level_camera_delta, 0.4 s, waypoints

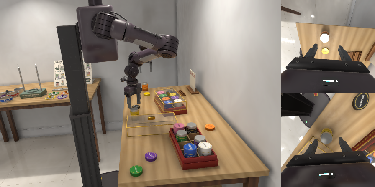R -75 513 1269, 0 100 0, 65 0 76, 72. L 12 441 1806, 2 100 1, 100 -2 3, 72. Base. Camera 613, -2 33 94, 100 7 0

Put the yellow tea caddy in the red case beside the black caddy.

R500500500500500500500 L492500503499494502500 B500500500
